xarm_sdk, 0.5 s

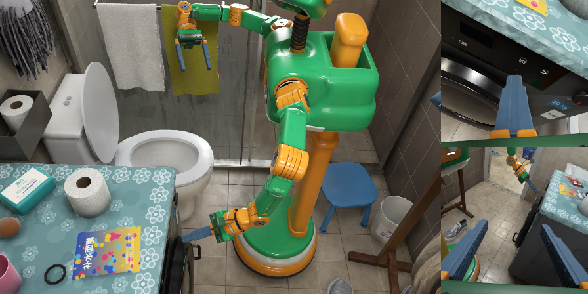R 361 -102 1010, -25 88 -41, 93 34 16, 80. L 354 426 801, 85 5 -52, 32 -84 44, 0. Camera 240 937 1751, 2 -67 -74, -100 -4 0
right.set_servo_cartesian([360.7, -102.4, 1009.8, 158.6, -63.9, 129.3])
right.set_gripper_position(850)
left.set_servo_cartesian([354.0, 426.2, 800.9, 139.9, -47.2, 52.6])
left.set_gripper_position(0)

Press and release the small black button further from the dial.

right.set_servo_cartesian([360.7, -102.1, 1009.9, 158.4, -63.9, 129.4])
left.set_servo_cartesian([393.6, 425.0, 795.7, 139.8, -47.2, 52.6])
